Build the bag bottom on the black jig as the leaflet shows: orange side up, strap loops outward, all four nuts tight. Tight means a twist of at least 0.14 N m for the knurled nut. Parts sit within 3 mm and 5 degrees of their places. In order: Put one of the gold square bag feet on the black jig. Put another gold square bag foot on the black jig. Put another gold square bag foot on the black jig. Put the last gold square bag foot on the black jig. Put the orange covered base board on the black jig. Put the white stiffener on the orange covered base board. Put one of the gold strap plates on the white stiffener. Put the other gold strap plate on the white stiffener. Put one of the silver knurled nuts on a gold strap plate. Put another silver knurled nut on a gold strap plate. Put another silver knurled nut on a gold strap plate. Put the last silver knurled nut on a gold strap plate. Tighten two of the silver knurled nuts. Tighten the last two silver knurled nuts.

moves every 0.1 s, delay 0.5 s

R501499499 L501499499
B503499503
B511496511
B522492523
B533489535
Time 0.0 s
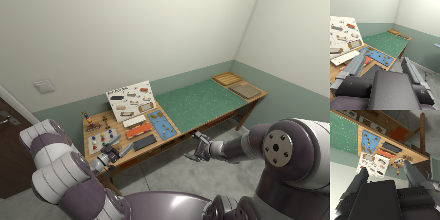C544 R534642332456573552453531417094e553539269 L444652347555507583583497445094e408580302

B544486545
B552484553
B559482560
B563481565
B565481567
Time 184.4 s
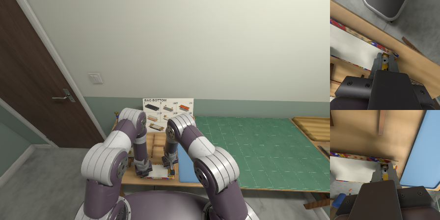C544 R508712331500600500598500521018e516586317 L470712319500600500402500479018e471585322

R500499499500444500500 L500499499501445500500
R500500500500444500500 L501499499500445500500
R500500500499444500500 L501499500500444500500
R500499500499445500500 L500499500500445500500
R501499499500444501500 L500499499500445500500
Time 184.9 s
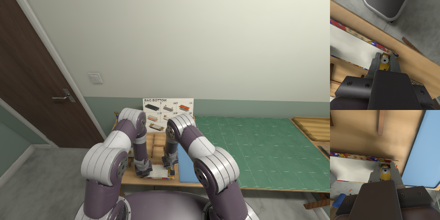C544 R509712331500600500588500548025e516586317 L470712319500600500413500451027e471585322

R500499499500448501500 L500499499500448500500
R500499499500467500500 L501499499500467500500
R500499499500487500500 L500499499500487500500
hold
hold
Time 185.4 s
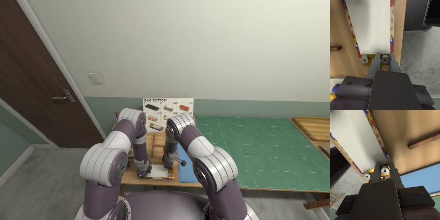C544 R508712331500600500506500600025e516586318 L470712319500600500494500400025e471584322

R501499499501523500485 L501500499500523500485
R501499499501545500500 L501500499500546500500
R500500499500555500500 L501499499500556500500
R500500499500556500500 L500499499500556500500
R500499499500556499500 L500499499500555500500
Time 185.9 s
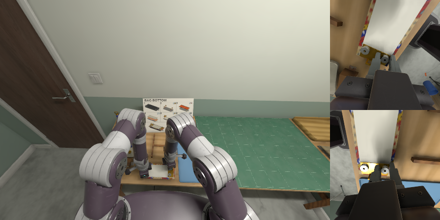C544 R508712331500600500476500597025e516586318 L470712319500600500524500403025e471584322

R500499499500556499500 L500499499500556500500
R500499499500556500500 L500499499500556500500
R500499499501552500500 L500499499500552500500
R500499498500533500500 L500499499500533500500
R500499498500513500500
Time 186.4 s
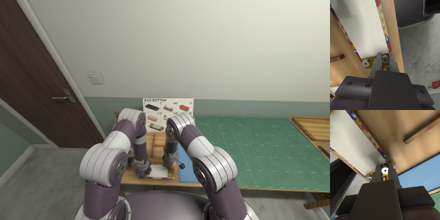C544 R508712331500600500562500578018e516586318 L470712319500600500437500422019e471585322

hold
hold
R500499499500477500510 L500499499500478500510
R500499499500455501507 L500499499500456500507
R500499499500445501500 L500499499501445500500
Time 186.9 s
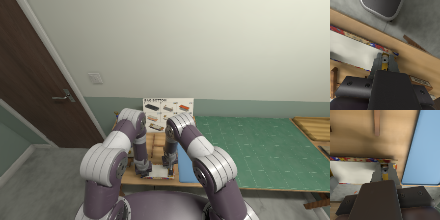C544 R508712331500600500598500519018e516586318 L470712319500600500402500481019e471585322

R500500499500445500500e500500500 L501499499501444500500e502500503
R500500499500444500500e502502495 L501499499500444500500e502500505
R500499500500444500500 L500500499500445500500
R501499499500444500500 L500500499500445500500
R500498499500448500500 L501499500500448500500
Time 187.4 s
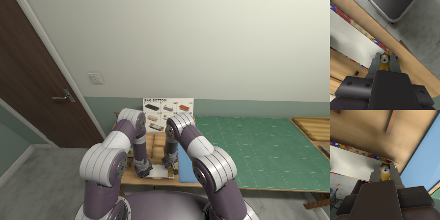C544 R509712331500600500576500565025e516586318 L470712319500600500423500436026e471585322

R500500499500467500500 L500499499500467500500
R500500500500487500500 L500499499500487500500
hold
hold
R501499499500523500484 L500500499500523500484
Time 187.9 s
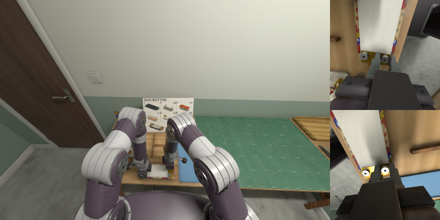C544 R508711331500600500487500599025e516585317 L470711319500600501512501401026e471584323

R501499499500545500500 L500499499500545500500
R500499499500555500500 L501499499500555500500
R500499499500556499500 L501499499500556500500
R500499499500556499500 L500499499500556500500
R500499499501556500500 L500499499500556500500
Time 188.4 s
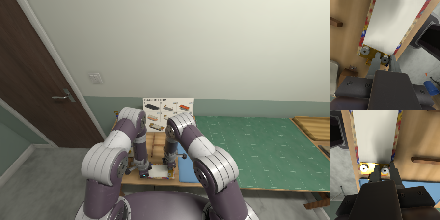C544 R508711331500600500487500599018e516586317 L470711319500600500512500401021e471584323

R500499499501556500500 L500499499500555500500
R500499499500553500500 L500499499500552500500
R500499499500533500500 L500499499500533500500
R500499498500513500500 L500499499500513500500
hold
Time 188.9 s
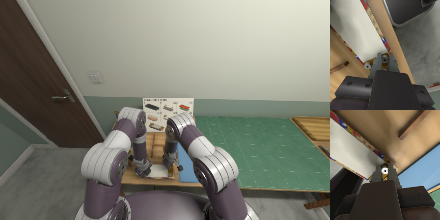C544 R508711331500600500577500564018e516586317 L470711319500600500423500436019e471584323

hold
R500499499500477500510 L500499499501477501510
R500499499500454500507 L500499499501455501506
R500499499500444501500 L500499499500445500500
R500499499499444501500 L501499499500444500500
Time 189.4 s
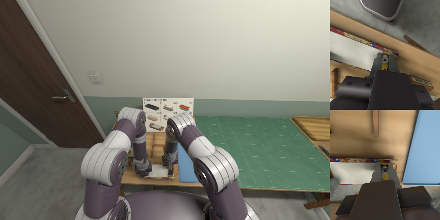C544 R508711331500600500598500518018e516586317 L470711319500600500402500481019e471584322

R500499499500445500500 L501499499500444500500
R501500499500444500500 L501499499500444500500
R501500499500444500500 L500499500500445500500
R500499499500448500500 L500499500500448500500
R500499499500467500500 L500500499500467500500
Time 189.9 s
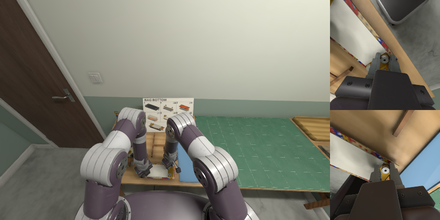C544 R508711332500600500562500579025e516585318 L470711319500600500438500421025e471584322

R500499499500487500500 L500500498500487500500
hold
hold
R501499499500523500484 L500499499500523500485
R501499499500545500500 L500499499500545500500
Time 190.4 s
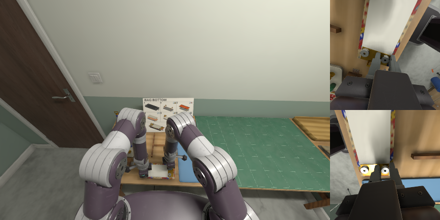C544 R508711331500600500478500598025e516585318 L470711320500600500522500402025e471584321

R500499499501555500500 L501499499500555500500e500500503
R500499499500556500500 L501499499500556500500
R500499499500556500500 L501499499500556500500
R500499499500556500500 L501499499500556500500
R500499499500556499500 L500499499500556500500
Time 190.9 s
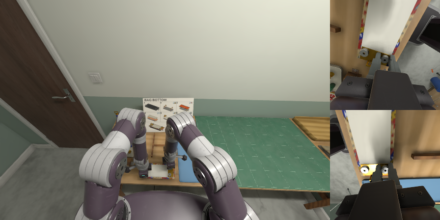C544 R508711331500600500507500600018e516585318 L470711319500600500493500400019e471584322

R500499499500552500500 L500499499500552499500
R500499498500533500500 L500499499500533499500
R500499498500513500500
hold
L500499499500500500500
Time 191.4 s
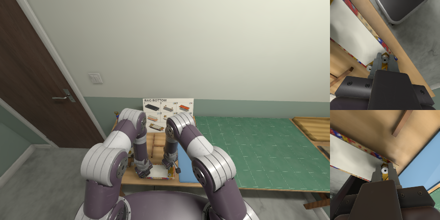C544 R508712331500600500588500547018e515586318 L470712319499600500412499453019e471585322

hold
R500499498500496500510 L500499499500496500510
R500499498500477500506 L500499499500478500506
R500499499500457500500 L500499499500458500500
R500500500500446500500 L501499499501447501500
R500500500500444501500 L501499499500444501500
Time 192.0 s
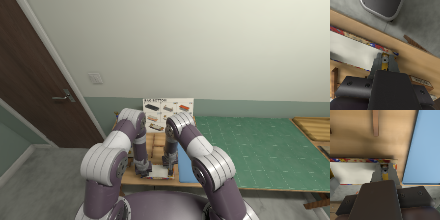C544 R508712331500600500598500519018e515586318 L470712319500600500402500481019e470585322

R500499499499444501500 L501499499500444500500
R501499499499444500500 L500499499500444500500
R500499499500444500500 L500499500501445500500
R500500499500448500500 L500499500501448500500
R500499499500467500500 L500500499500467500500
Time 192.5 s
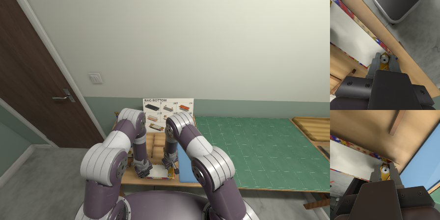C544 R508712332500600500570499572024e515586319 L470712319500600500430500428025e471585322

R501499500500487501500
Re502500497 L501499499500498500500
hold
R500499499
hold
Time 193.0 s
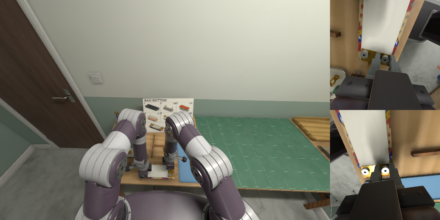C544 R508712331501600500481500598024e515586320 L470712320500600501519501402025e471585321

hold
R500499499500522499485 L500500499500523500485
R500499499500545499500 L500500499500545500500
R500499499501555500500 L500499499500555500500
R500499499501555500500 L500499499500555500500
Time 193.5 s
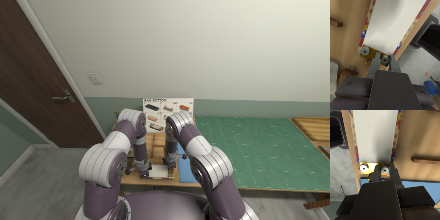C544 R508712331500600500476500597024e515586320 L470712319500600500523501403025e471585321

R500499499500556499500 L500499499500556500500
R500499499500556499500 L500499499500556500500
R500499499500555500500 L500499499500555500500
R500499499501552500500e501500500 L500499499500552500500e501501504
R500499499500534500500 L500499499500533500500
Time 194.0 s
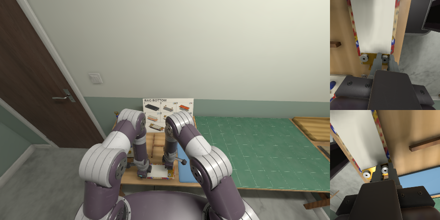C544 R508712331500600500536500593019e515586320 L470712319500600500463500407019e470585321

L500499499500513500500
R500499498500502500500
hold
hold
R500499499500477500510 L500499499500477501510
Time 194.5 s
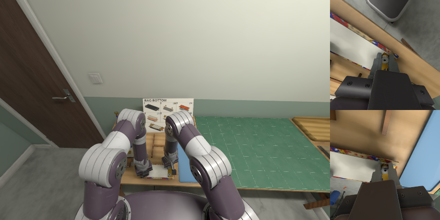C544 R508713332500600500597500525019e515586320 L470712319500600500403500476019e471585322

R500499499500455500506 L500499499500455501506
R500499499500445500500 L500499499500445500500
R500500499499445500500 L500500500501444500500
R500500499499445500500 L501500500501444500500
R500499499500445501500 L501499499500445500500
